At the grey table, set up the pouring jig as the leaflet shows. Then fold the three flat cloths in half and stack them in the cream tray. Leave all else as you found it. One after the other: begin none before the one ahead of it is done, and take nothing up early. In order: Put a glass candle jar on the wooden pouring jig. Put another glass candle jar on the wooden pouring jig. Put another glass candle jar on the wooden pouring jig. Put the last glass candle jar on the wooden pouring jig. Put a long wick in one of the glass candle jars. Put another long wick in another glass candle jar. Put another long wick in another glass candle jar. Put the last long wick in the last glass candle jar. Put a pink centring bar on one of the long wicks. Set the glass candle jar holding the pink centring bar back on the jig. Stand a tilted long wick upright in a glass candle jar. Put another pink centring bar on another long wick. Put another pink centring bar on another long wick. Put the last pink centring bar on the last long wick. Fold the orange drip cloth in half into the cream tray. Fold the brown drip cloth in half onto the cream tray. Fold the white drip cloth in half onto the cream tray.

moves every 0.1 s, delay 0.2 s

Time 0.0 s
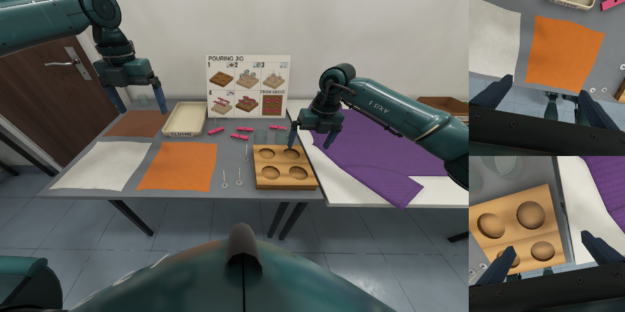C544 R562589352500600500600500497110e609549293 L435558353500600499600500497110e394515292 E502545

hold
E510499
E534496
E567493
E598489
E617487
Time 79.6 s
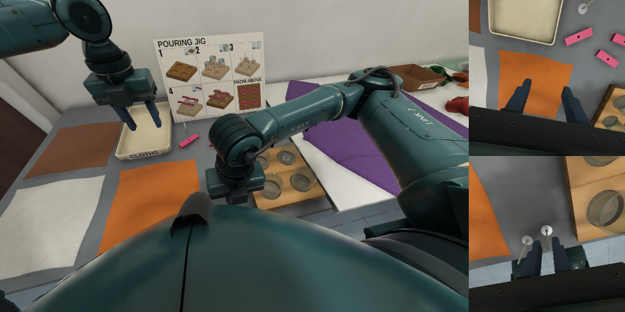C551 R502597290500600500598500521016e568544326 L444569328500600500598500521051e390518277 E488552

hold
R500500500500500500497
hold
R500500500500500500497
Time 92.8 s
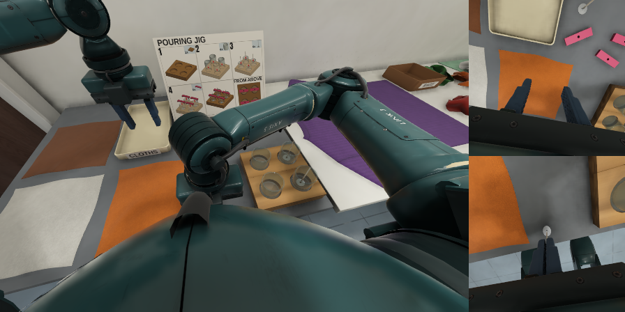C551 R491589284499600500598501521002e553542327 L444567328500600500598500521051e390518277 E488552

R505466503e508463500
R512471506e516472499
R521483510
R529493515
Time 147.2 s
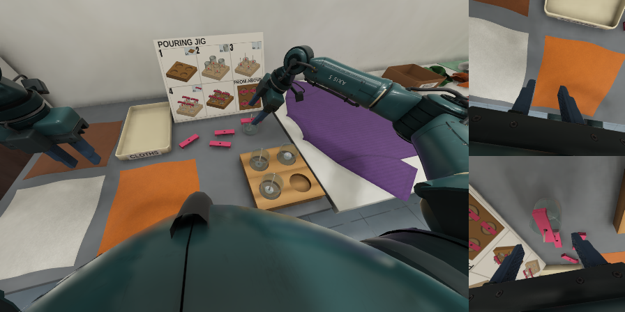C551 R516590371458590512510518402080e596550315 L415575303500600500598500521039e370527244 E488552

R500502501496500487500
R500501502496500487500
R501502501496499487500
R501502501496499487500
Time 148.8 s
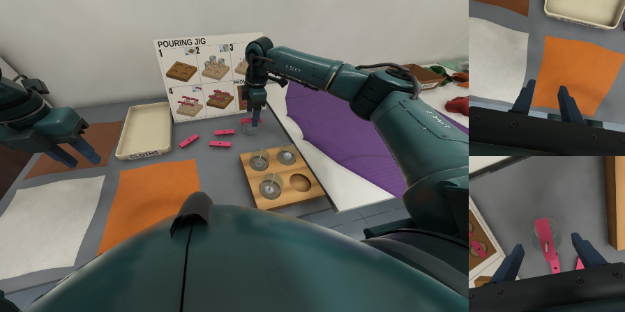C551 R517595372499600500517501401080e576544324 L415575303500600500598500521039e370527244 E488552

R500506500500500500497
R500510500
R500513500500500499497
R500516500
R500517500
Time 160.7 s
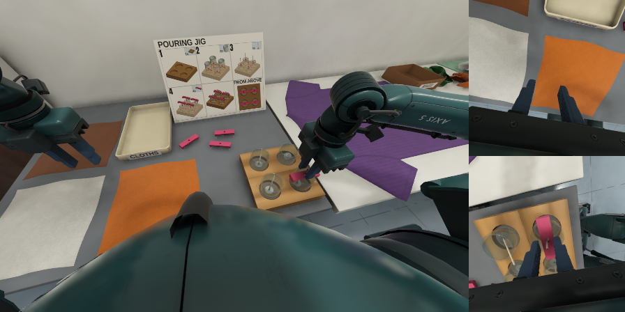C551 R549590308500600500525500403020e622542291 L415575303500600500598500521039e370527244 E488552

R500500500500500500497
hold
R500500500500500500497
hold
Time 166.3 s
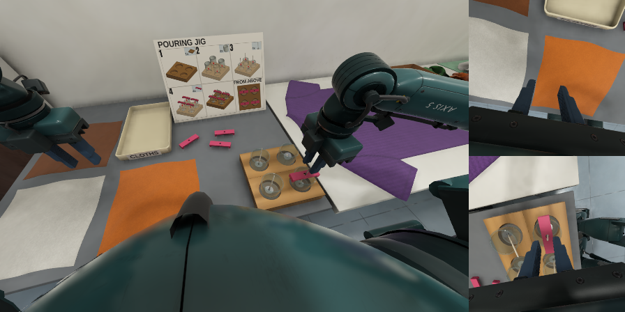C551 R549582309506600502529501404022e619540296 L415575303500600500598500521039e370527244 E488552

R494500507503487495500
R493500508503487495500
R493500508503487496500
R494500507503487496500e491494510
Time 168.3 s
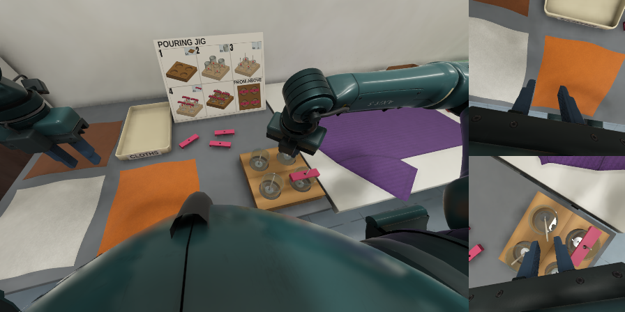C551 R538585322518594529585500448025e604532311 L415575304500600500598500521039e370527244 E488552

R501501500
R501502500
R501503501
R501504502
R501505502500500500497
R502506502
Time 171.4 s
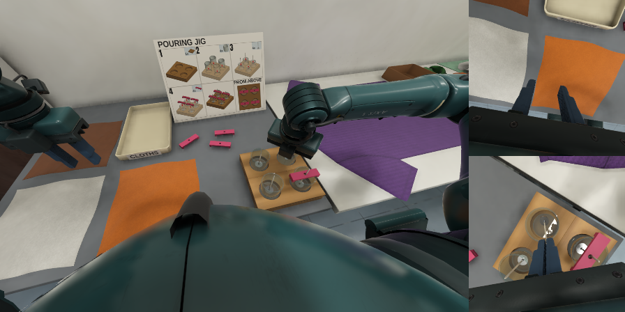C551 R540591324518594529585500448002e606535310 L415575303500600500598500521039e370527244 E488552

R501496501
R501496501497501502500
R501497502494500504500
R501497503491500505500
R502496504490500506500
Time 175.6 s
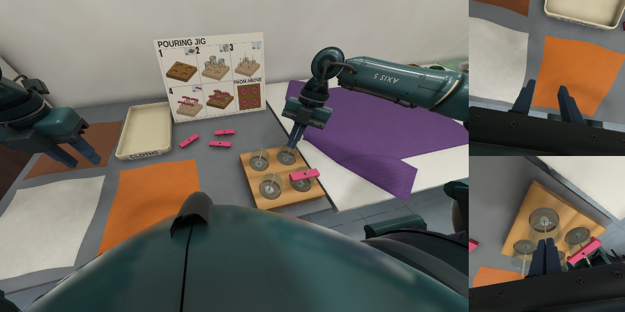C551 R543589331483594471585499448002e614539302 L415575303500600500598500521039e370527244 E488552

hold
R500500500500500500522
hold
hold
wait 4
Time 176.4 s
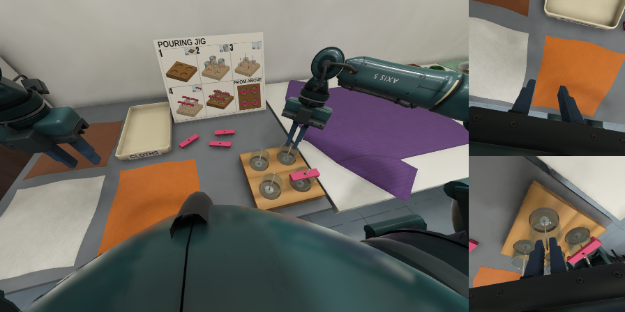C551 R543589331483594471585499448020e614539302 L415575303500600500598500521039e370527244 E488552

hold
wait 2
R500492500
R499484500
R495480504500501500500
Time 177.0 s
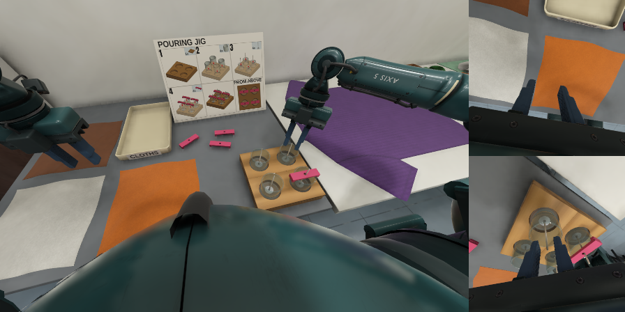C551 R543588331483594471585499448024e614539302 L415575303500600500598500521039e370527244 E488552

R490481508501503499504
R485488513503508497500
R482497516505512494505
R479502519506514493500
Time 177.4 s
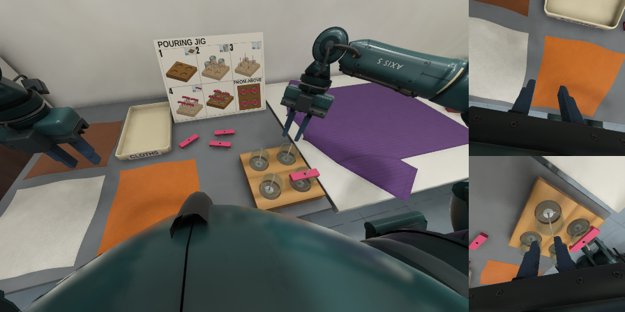C551 R539581334484595475582499443028e611536305 L415575303500600500598500521039e370527244 E488552

R476502521507514493503
R475502522507514494500
R475502522507514494503
R476502522507514494500
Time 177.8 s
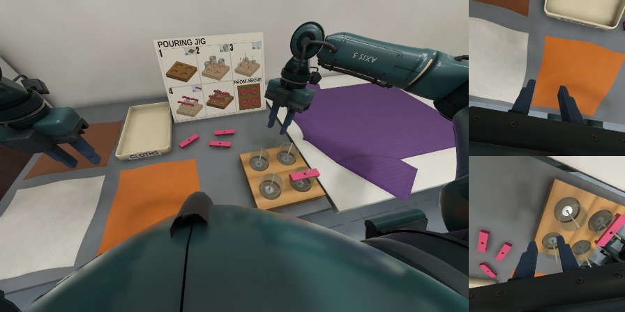C551 R529581342490599487568497427033e601535313 L415575303500600500598500521039e370527244 E488552

R476502522506514494500e470490516
R474503521506514494500e469493515
R473505521505514495500e467496514
R469510521503514497500
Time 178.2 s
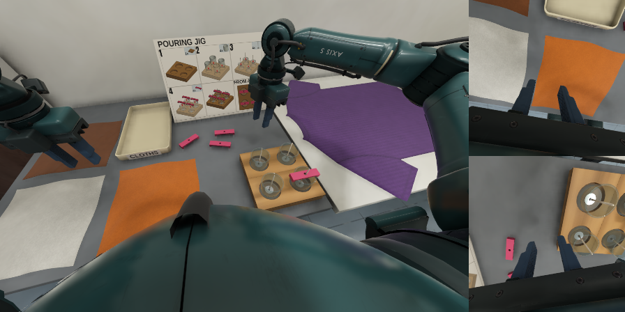C551 R518582352497600497550499414036e588532320 L415575303500600500598500521039e370527244 E488552

R466514521501514499503
R464516520500514500500
R464516520501514500500
R467516518501513500500
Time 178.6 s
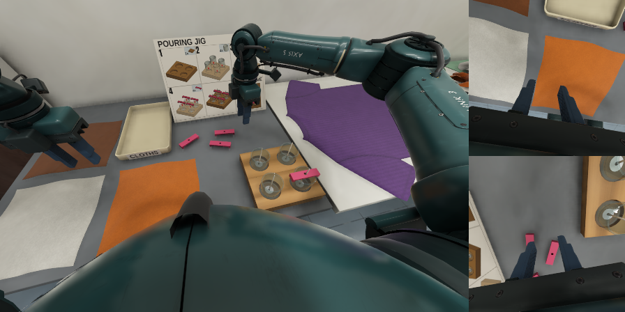C551 R504588361500600499530500405039e570533326 L415575303500600500598500521039e370527244 E488552

R471516516501512501500
R480521512501508501500
R490525506
R496523502
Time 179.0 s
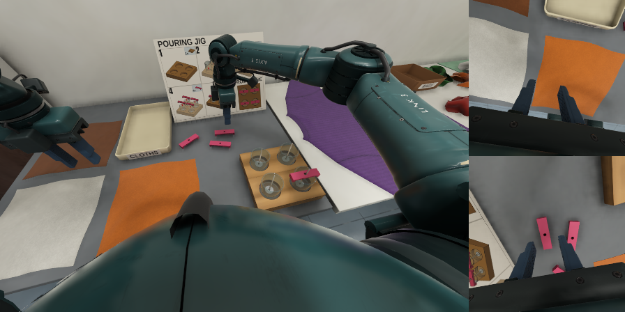C551 R491595367500600500514500401039e555537327 L415575304500600500598500521039e370527244 E488552

R499517501
R500509500
hold
hold
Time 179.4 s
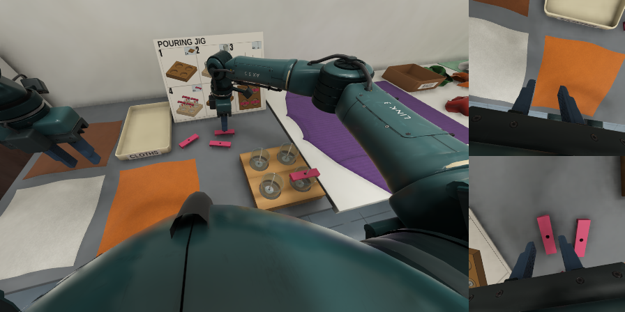C551 R490603368500600501514501401039e553541327 L415575303500600500598500521039e370527244 E488552

hold
R500502500
R500504500499500500497
R500507500
R499508500500501499500
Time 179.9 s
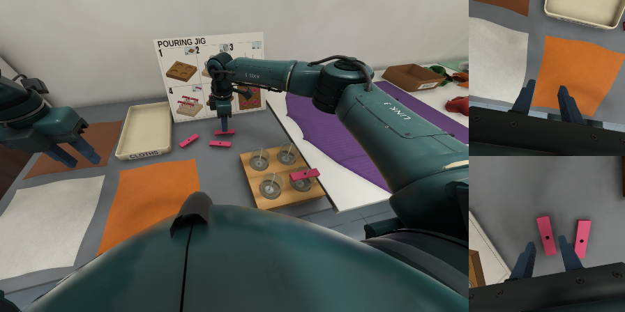C551 R490603368500600501514501401039e553541327 L415575303500600500598500521039e370527244 E488552

R499510500
R499511499500501500500
R500510500
R501508500
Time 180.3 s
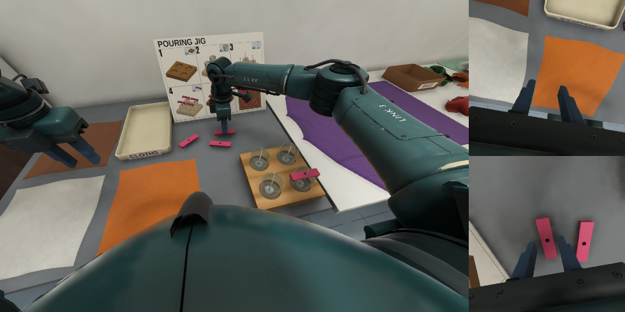C551 R490607368500600500512500401036e552543327 L415575303500600500598500521039e370527244 E488552

R500506500500500500497
R500504500
R500502500
hold
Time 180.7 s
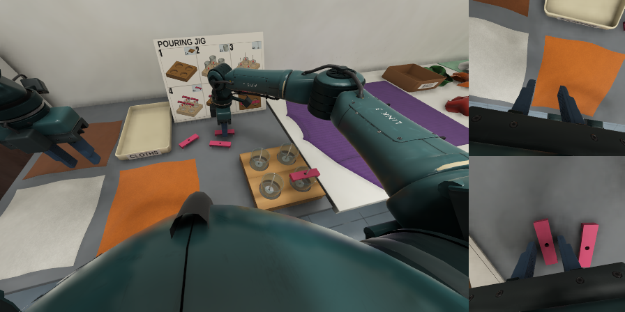C551 R490610368500600500512500401033e552545326 L415575303500600500598500521039e370527244 E488552

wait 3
R500500500500500500494
hold
hold
R500500500500500500494
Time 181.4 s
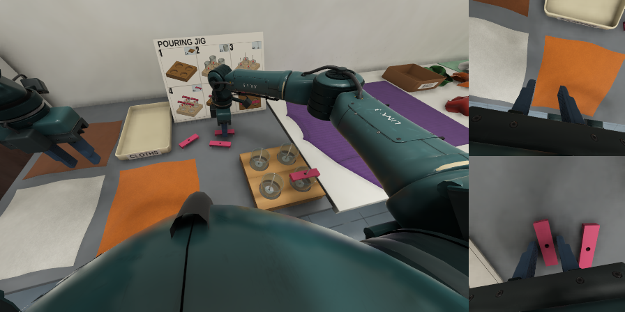C551 R490611368500600500512500401029e552545326 L415575303500600500598500521039e370527244 E488552

hold
R500500500500500500494
hold
R500500500500500500494
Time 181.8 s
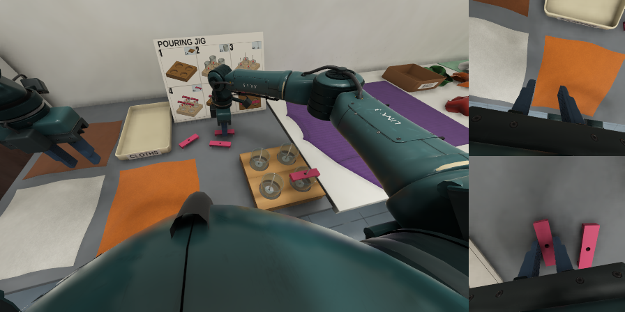C551 R490611368500600500512500401022e552545326 L415575303500600500598500521039e370527244 E488552

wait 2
R500493500
R501485499
R502475499
R503468498
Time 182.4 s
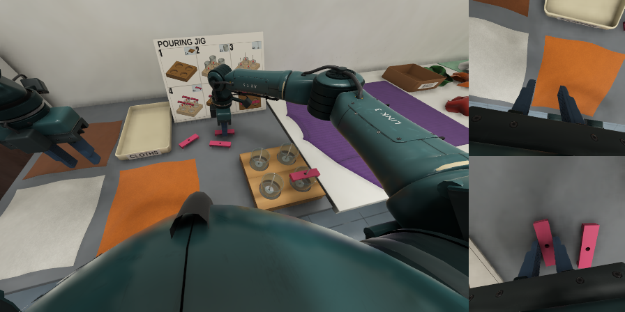C551 R490609368500600500512500401022e553543326 L415575303500600500598500521039e370527244 E488552

R508464496
R515464494
R524471491499498500500
R531478488499496500500
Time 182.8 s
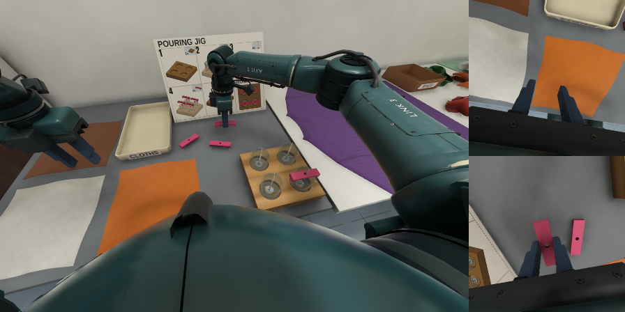C551 R493595367500600500512500401022e559536327 L415575303500600500598500521039e370527244 E488552

R536485487499496500500
R538489487499496500500
R539491486500496500500
R539491486500496500500
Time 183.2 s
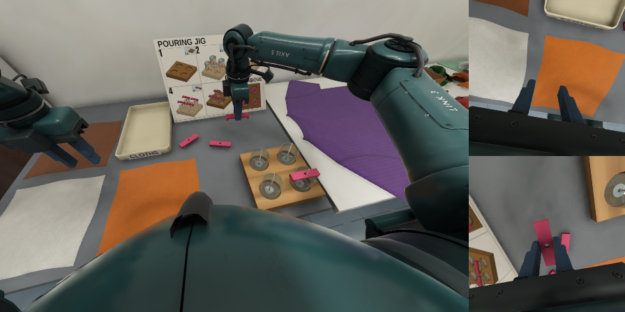C551 R507586362500600500517500401022e575532324 L415575303500600500598500521039e370527244 E488552

R539492485499496500500
R538493483499496499500
R536495479
R533497476
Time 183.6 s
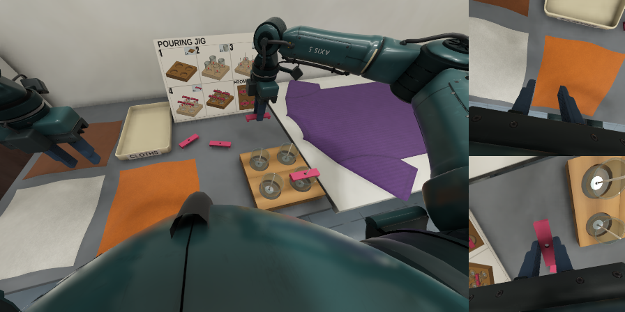C551 R524582355500600500523500403022e592531318 L415575303500600500598500521039e370527244 E488552

R527499477
R521500479
R515500484e516498487
R511500488
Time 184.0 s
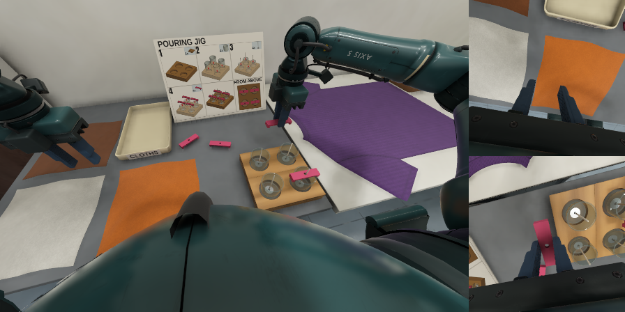C551 R538581346500600500524500403022e605532310 L415575303500600500598500521039e370527244 E488552

R506500494
hold
hold
hold
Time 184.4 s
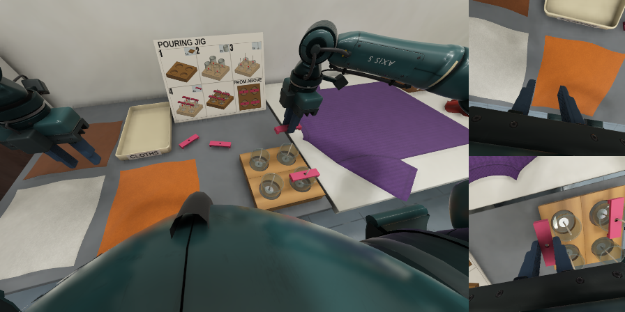C551 R542581342501600500524500403022e608532307 L415575304500600500598500521039e370527244 E488552

R500501497
R501501494500500501500
R502501491
R502502488
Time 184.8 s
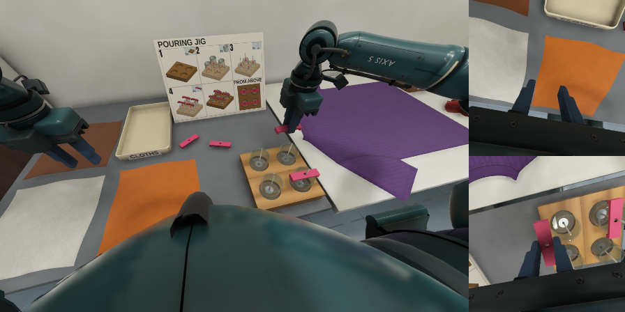C551 R542581341501600500524500403022e609532306 L415575303500600500598500521039e370527244 E488552

R502502486
R502502486
R502503487
R502503489
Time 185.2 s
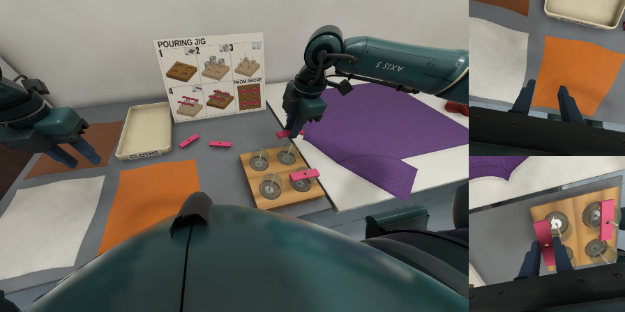C551 R543582336500600500524500403022e612533304 L415575303500600500598500521039e370527244 E488552

R501503492
R501503495
hold
hold
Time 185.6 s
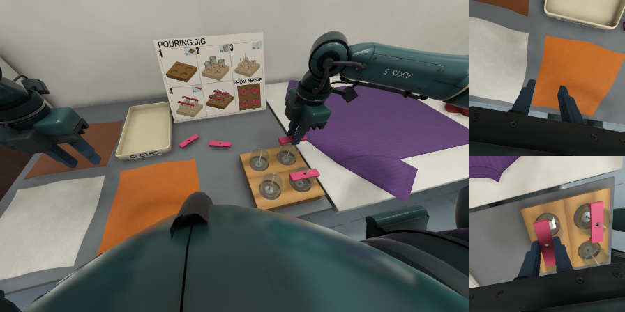C551 R543583331500600500524500403022e613533302 L415575303500600500598500521039e370527244 E488552

hold
R500501500
R500502500
R500503500
R500504500
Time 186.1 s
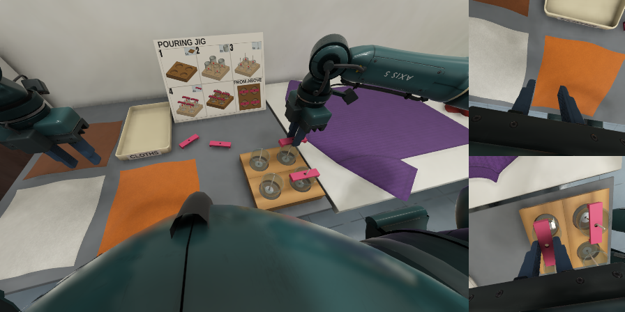C551 R544584331500600500524500403022e613534302 L415575303500600500598500521039e370527244 E488552

R500504500
R500503500
R500503500
R500503500
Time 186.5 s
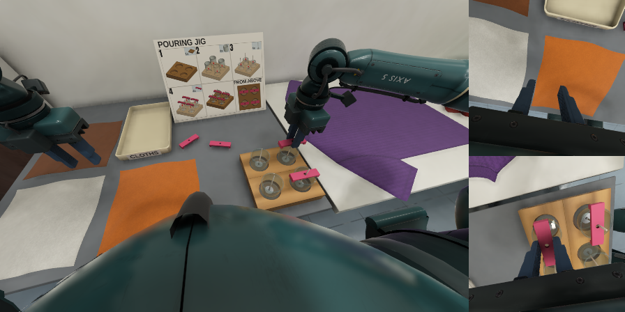C551 R544586331500600500524500403022e614534302 L415575303500600500598500521039e370527244 E488552

R500503500
R500503500
R500504500
R500505500
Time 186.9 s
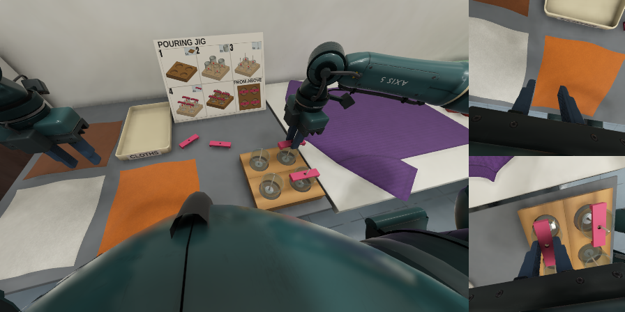C551 R543587331500600500524500403022e614535302 L415575303500600500598500521039e370527244 E488552

R500505500
R500505500
R500505500
R500504500
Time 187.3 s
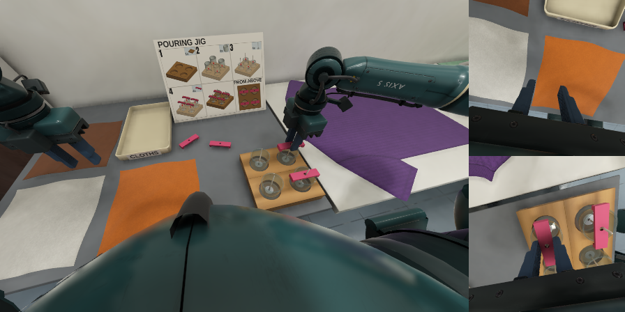C551 R544589331500600500524500403022e614535302 L415575303500600500598500521039e370527244 E488552

R500504500
R500505500
R500505500
R500505500
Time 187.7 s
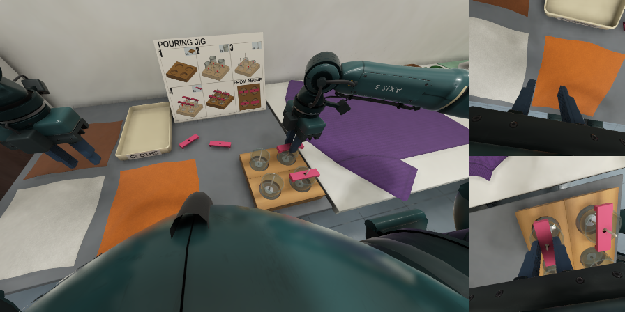C551 R543591331500600500524500403022e614536302 L415575303500600500598500521039e370527244 E488552

R500504500
R500503500
R500502500
R500502500
